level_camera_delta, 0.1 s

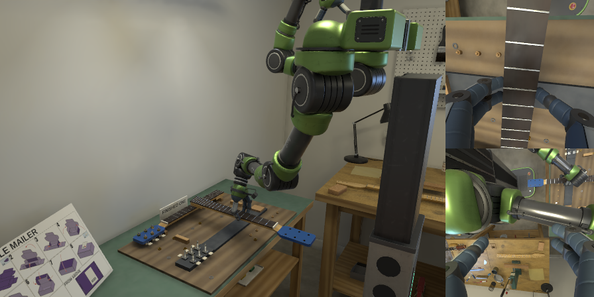R 415 -74 1384, 12 98 -13, -82 17 55, 90, tips 0 -54 146, 12 53 147, -12 53 147. L 89 696 1411, 12 98 14, -59 18 -79, 39, tips 0 28 145, 12 -28 147, -12 -28 147. Base. Camera 1672, 0 27 96, 100 -1 0

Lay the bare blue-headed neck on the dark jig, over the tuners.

R500500499500500500501t500500500i500500500m500500500 L493499505492529508485t500477493i500519495m500519495 B500500500
